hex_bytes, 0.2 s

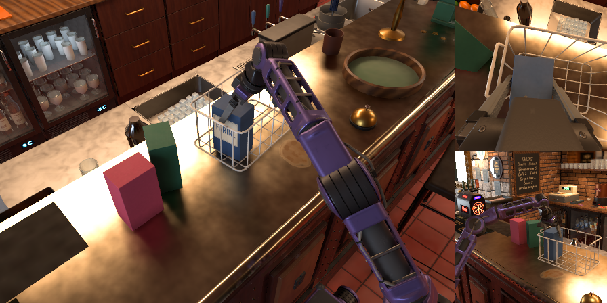R 4 651 822, -37 89 28, 59 -1 81, 77. Camera 797, -1 70 71, 100 1 0

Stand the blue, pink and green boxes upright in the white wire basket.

82680370580080080009E
